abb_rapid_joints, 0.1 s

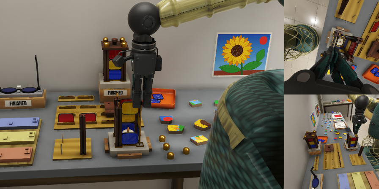R joints 123 10 78 110 119 75 5, 519 194 966, 0 0 -100, 100 -4 0, 3. Torso joints 481. Base. Camera -481 383 1426, 90 -17 -40, -17 -98 3
MoveAbsJ [122.8,9.8,78.3,109.8,119.5,75.2,5.1], vmax, fine, tool0;
g_MoveTo 2.6;
Set_torso [480.7];
Set_base [0.0,0.0,0.0];

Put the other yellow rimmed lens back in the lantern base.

MoveAbsJ [121.4,9.3,76.6,110.9,117.3,73.1,6.1], vmax, fine, tool0;
g_MoveTo 0.0;
Set_base [0.1,0.0,0.0];
